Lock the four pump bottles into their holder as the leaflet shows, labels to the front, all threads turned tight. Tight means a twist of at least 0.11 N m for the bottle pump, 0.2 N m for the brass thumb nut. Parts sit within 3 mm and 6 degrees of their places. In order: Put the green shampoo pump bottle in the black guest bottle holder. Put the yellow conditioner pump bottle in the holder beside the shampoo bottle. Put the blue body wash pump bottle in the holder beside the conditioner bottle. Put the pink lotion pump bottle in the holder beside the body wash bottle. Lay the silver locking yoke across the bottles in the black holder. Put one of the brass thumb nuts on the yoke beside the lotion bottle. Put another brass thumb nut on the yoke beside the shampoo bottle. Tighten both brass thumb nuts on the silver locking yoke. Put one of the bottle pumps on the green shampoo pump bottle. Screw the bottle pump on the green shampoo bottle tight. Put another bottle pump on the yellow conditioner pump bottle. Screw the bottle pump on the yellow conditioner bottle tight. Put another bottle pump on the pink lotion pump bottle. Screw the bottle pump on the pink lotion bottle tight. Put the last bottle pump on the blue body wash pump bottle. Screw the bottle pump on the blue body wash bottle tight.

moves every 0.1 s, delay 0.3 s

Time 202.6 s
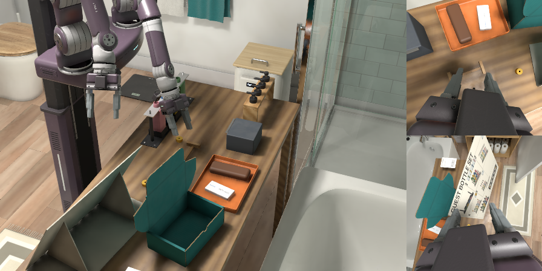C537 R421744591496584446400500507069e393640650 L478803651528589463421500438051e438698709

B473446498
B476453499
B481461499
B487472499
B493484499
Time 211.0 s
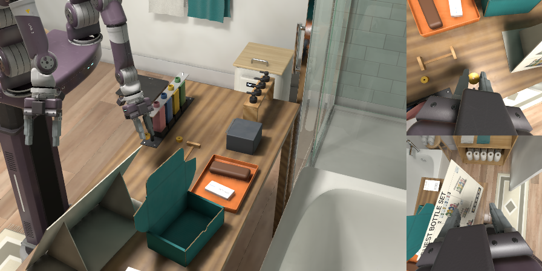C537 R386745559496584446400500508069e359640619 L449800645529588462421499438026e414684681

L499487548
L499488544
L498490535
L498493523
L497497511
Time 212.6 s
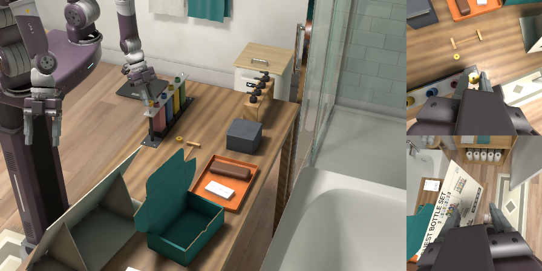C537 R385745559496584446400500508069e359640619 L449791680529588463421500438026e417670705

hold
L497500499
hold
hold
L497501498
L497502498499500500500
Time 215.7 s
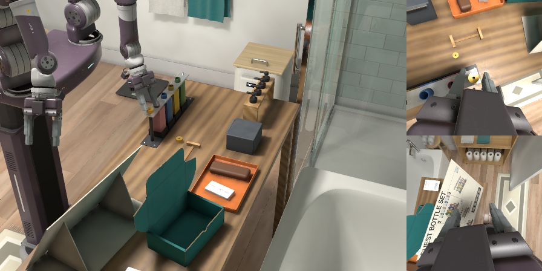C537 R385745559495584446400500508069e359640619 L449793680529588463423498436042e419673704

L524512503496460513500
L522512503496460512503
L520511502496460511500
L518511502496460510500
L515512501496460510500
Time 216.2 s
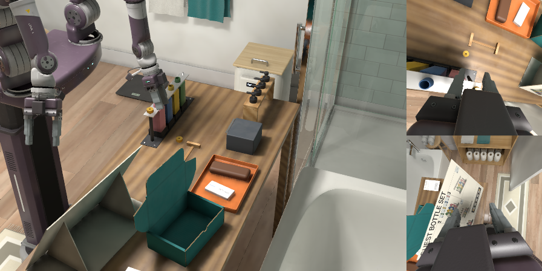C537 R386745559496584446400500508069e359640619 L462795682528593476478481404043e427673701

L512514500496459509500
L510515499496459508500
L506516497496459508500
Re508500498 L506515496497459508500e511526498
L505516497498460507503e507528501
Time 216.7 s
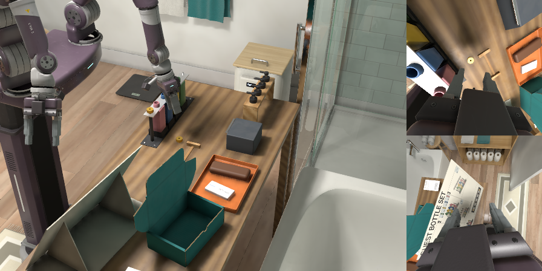C537 R385745559496584446400500508069e358640619 L473801683522597487551477417046e437677697

R497502498 L501516496498459506500
L500518496497458507500
L498519495497458507500
L497520494498459507500
L495519493499460506500
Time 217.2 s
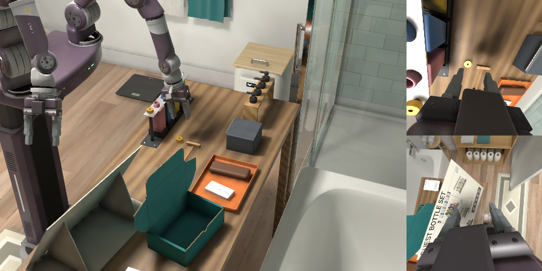C537 R385745559496584446400500508069e358640619 L478809683514599496596485475049e440687695

L493518493499462506500
L493514494499470504500
L494511496500479503500
L497505497500490501500
L498501498500497500500
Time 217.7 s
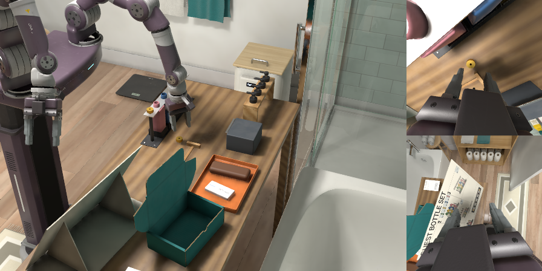C537 R386745559496584446400500508069e358640619 L477819680503600499589498546049e444697692

hold
hold
L498500500
hold
L498500501
L499500501
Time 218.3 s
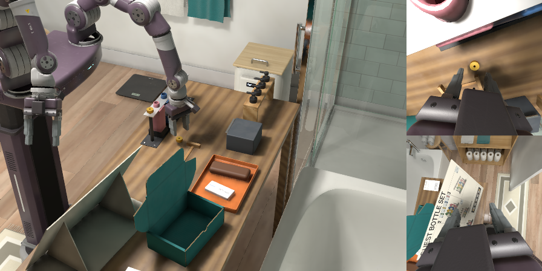C537 R385745559496584446400500508069e358640619 L476822679500600500578500562049e445700691

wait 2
L498500500
hold
L497504500500500500497
L496512501
L495519502501500500496
L495524502
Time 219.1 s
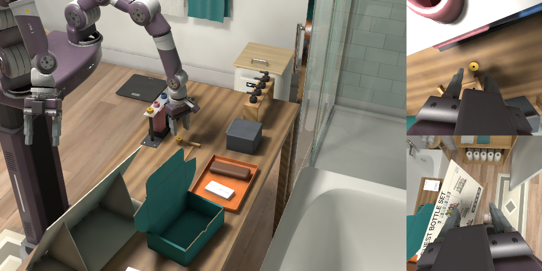C537 R385745559496584446400500508069e358640619 L476822680500600500578500562049e445700691

L495523501
L496518501
L498511500
L498505500
hold
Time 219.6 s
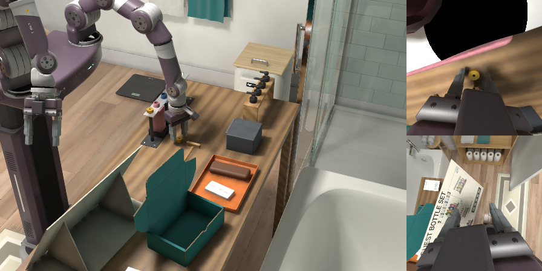C537 R385745559496584446400500508069e358640619 L474831680500600500578500562042e446709690

hold
L498500499500500500470
hold
hold
hold
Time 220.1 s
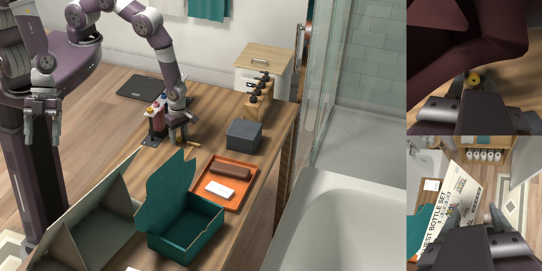C537 R385745559496584446400500508069e358640619 L474834681500600500578500562042e447711690

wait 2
L507492503
L515483508
L516470515500502500500
L512461522501505500500
L506453526501507500500
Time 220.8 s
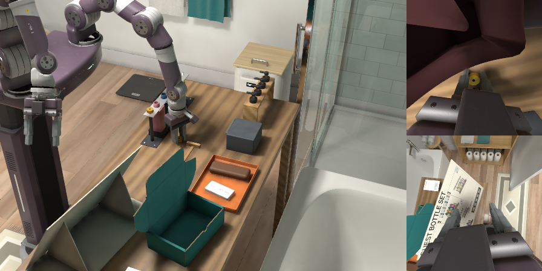C537 R385745559496584446400500508069e358640619 L475833681500600500579500562026e447711691

L500451527501508500500
L497451528501509500500
L496452530501509500500
L496455534501510501500
L496459538501510501500
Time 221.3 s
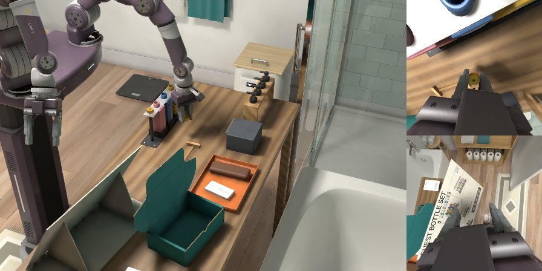C537 R385745559495584446400500508069e358640619 L481813692501600499584500555026e446693700

L495468544501510501500
L495477550501510500500
L495488554502509500500
L494497556502509500500
L494503557502509501500
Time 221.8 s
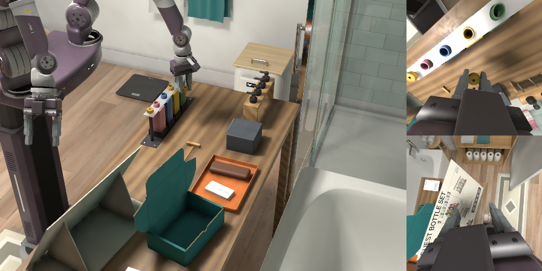C537 R385745559496584446400500508069e358640619 L480792711500600499592500539026e438674714

L494505557501509501500
L495507555501508500500
L495508551501508499500
L495507541502507499500
L496505529502505500500
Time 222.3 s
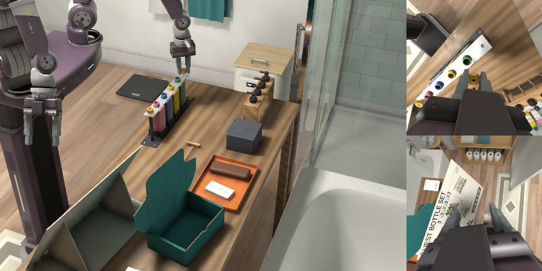C537 R385745559496584446400500508069e358640619 L478790739500600499597501524026e437672731

L497502515
hold
L498500500
hold
L498500498
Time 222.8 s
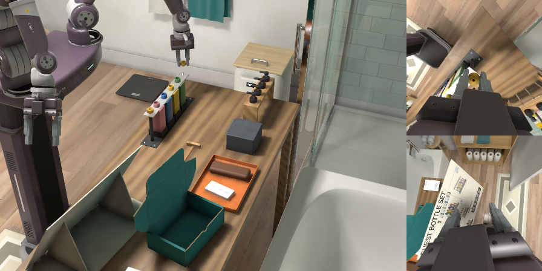C537 R385745559496584446400500508069e358640619 L477793758500600500599500514026e437676741

L497502492499500500500
L497505485
L497508484
L498509488
L498506494499500499500
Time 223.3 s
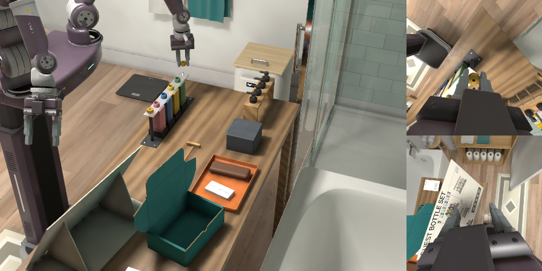C537 R385745559496584446400500508069e358640619 L477793757500600500599500514026e437676741

hold
hold
hold
hold
hold
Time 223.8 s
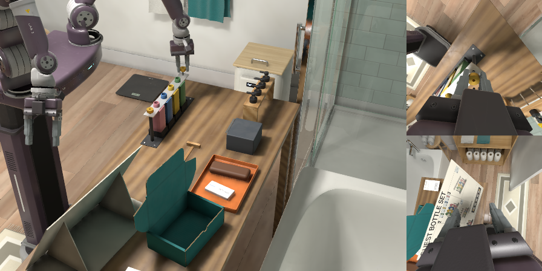C537 R386745559496584446400500508069e358640619 L476796752500600499599500514026e438678739

L498499498
L498499498
hold
hold
L498500499
L498501499
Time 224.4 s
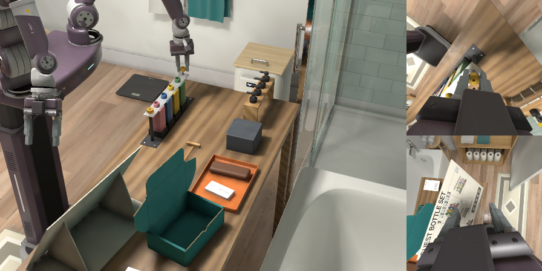C537 R385745559496584446400500508069e358640619 L476796752500600499599500514026e438678739

L498502500
L498504500
L498504499
L498504499
L498505499
L498507499
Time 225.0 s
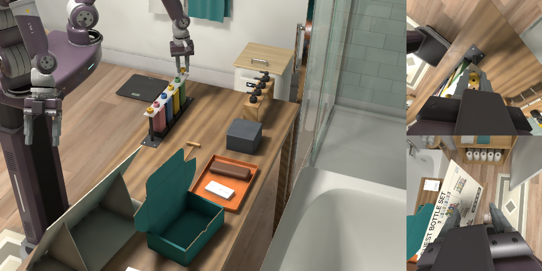C537 R385745559496584446400500508069e358640619 L476798752500600499599500514026e439678739

hold
L498501498
hold
hold
hold
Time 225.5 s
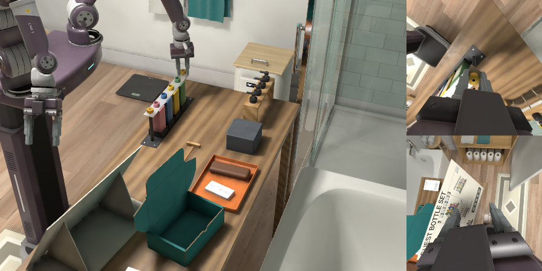C537 R386745559496584446400500508069e358640619 L476800752500600499599500514026e440680740

L498500498500500500513
hold
hold
L498499500
R500503501500496502500 L498499500
R504505506501489505500 L498499499
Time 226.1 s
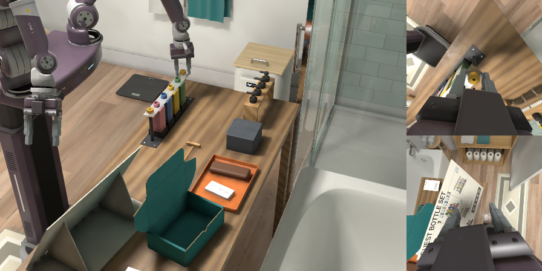C537 R385745559496584446400500508069e358640619 L476800752500600499599500514039e440680739

R510508512503481509500 L498499498501500500500
R515511517504474513500 L498499498
R518513520503468515500
R520514523503465515500
R520514525503464515497
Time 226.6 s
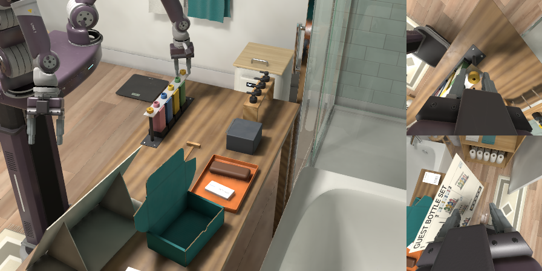C537 R388746562497584447400493493069e359640619 L476800752500600499599500514039e440680739

R521514527503464515500
R521515528503463515500
R521516529503463515500
R521516529502462515497
R521516530501462514500
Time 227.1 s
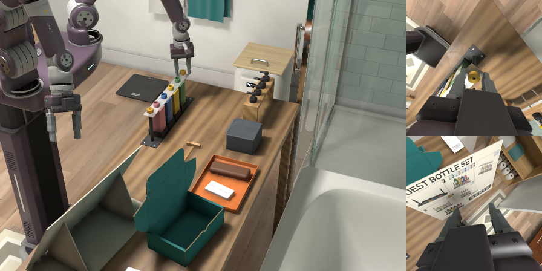C537 R399751575504587451428469438066e365641620 L476800752500600500599500514039e440680739

R520516531501462514500
R519516532501462514500
R518516532501462513500
R517516532501462513500
R516517532501463512496
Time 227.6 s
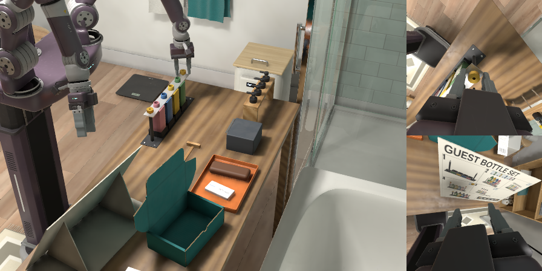C537 R411758591510590458492459409063e375643623 L476800752500600500599500514039e440680739

R515516532501463512500
R514516532501463512500
R514516533500463511500
R513516532500464510500
R512516532501464510500
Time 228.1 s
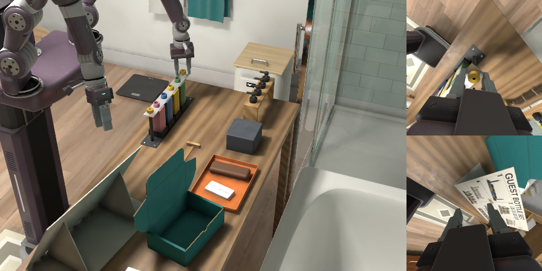C537 R421765608513593467559466427059e385646628 L476800752500600500599500514039e440680739

R511516532501465510496
R510516532501465509500
R510515531501465508500
R510515531501465508500
R510514532501465508500
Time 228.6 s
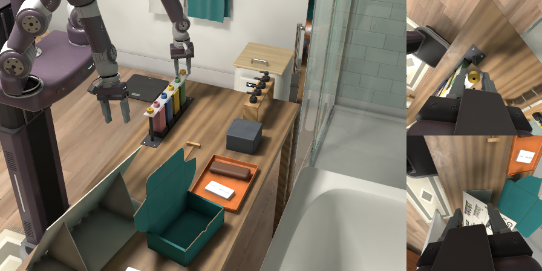C537 R429771626512596475596482479056e393651636 L476800752500600500599500514039e440680739

R510514532501465507500
R510513532501466507496
R510512531501467506500
R509512531502467506500
R509512531502467506500
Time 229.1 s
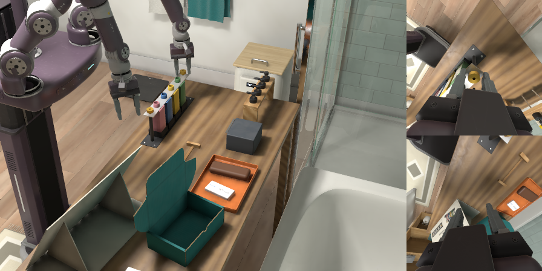C537 R435777643510598483591498540055e400656644 L476800752500600500599500514039e439680739

R509512532503467505500
R509511532503467505500
R509511532503467504496
R509511531503467504500
R509511531504468504497
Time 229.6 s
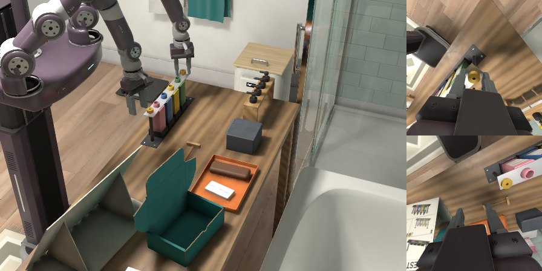C537 R441782658506599489557505582051e404663653 L476800752500600500599500514039e439680739

R508511530504470504500
R505514524504475502500
R502517513503483501500
R500516505502491500500
hold
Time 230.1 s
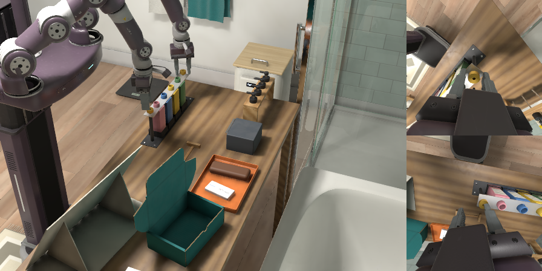C537 R446788676501600497497503600047e408671660 L476800752500600500599500514039e439680739

hold
R498500499
hold
R498504500500500500496
R500509500
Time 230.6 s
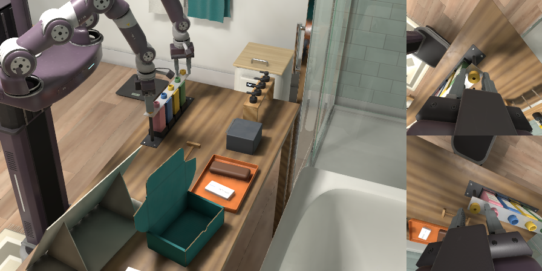C537 R448794680500600500480500598047e411676662 L476800752500600500599500514039e439680739

R500513500501500500496
R499514500
R498511499
hold
hold
